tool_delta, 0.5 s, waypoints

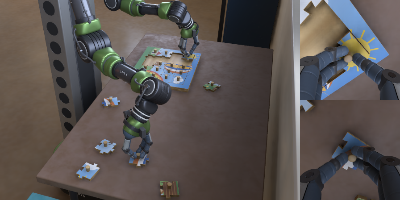R -42 820 857, 0 100 0, 85 0 53, 5, tips 0 -11 147, 12 11 147, -12 11 148. L 190 808 1548, 3 100 3, 89 -4 46, 5, tips 0 12 146, 12 -11 146, -12 -10 147. Base. Camera 852, 0 58 82, 100 0 0

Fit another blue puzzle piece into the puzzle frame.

R500500500500500500497t500502499i500500499m500499499 L499500501500500500497t500498499i500501500m500501499 B500500500
